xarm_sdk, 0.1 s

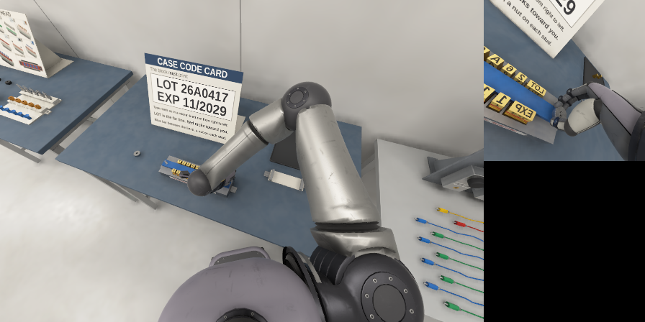R 397 -1 57, 0 1 -100, 71 -71 0, 17, tips 11 20 104, 21 46 104, 6 53 105, -8 34 49. Base. Head -10 59. Camera 119 -11 646, 51 -9 -86, -18 -98 0
arm.set_servo_cartesian([397.4, -1.3, 57.1, -179.8, -0.5, 45.0])
arm.set_gripper_position(178)
arm.move_thumb(10.9, 20.0, 103.8)
arm.move_index(21.5, 45.9, 104.0)
arm.move_middle(5.7, 53.0, 104.5)
arm.move_ring(-8.2, 33.7, 49.1)
base.move(0.0, 0.0, 0.0)
head.move(-10.4, 58.8)

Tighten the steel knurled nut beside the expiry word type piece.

arm.set_servo_cartesian([395.5, -5.0, 57.1, -179.7, -0.4, 33.5])
arm.set_gripper_position(18)
arm.move_thumb(16.3, 55.3, 88.0)
arm.move_index(16.6, 31.5, 97.0)
arm.move_middle(4.2, 34.7, 95.3)
arm.move_ring(-8.2, 34.1, 48.3)
base.move(0.2, -0.1, 0.0)
